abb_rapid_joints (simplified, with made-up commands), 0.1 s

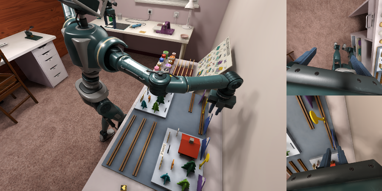R joints 80 92 -78 55 -90 91 -59, 284 -737 1028, 0 0 -100, 37 -93 0, 21. L joints -18 129 42 119 131 -86 49, 338 244 1201, 0 0 -100, 0 -100 0, 110. Torso joints 450. Base. Camera -295 -812 1601, 49 51 -71, 73 -69 0
T_ROB_R: MoveAbsJ [79.9,92.5,-78.3,55.2,-90.3,91.5,-58.7], v10, fine, tool0;
T_ROB_R: g_MoveTo 21.5;
T_ROB_L: MoveAbsJ [-18.4,129.4,42.4,119.4,130.8,-86.0,49.0], v10, fine, tool0;
T_ROB_L: g_MoveTo 110.0;
Set_torso [449.6];
Set_base [0.0,0.0,0.0];

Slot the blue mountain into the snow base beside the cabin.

T_ROB_R: MoveAbsJ [79.6,92.6,-78.7,55.3,-89.9,90.9,-59.4], v20, fine, tool0;
